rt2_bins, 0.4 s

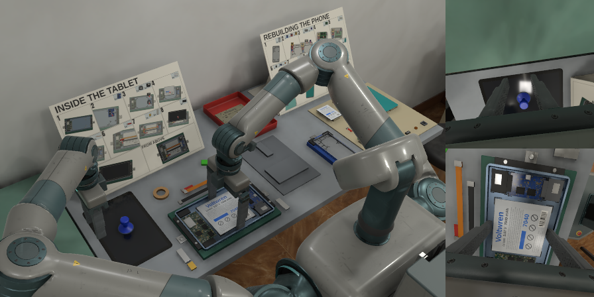R 463 35 26, 0 0 -100, -100 0 0, 125. L 581 373 70, 0 0 -100, 100 0 0, 50. Camera -208 574 1022, 59 -46 -66, -59 -81 3

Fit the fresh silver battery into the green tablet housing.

0 130 130 143 127 128 145 6 128 128 128 128 128 128 154
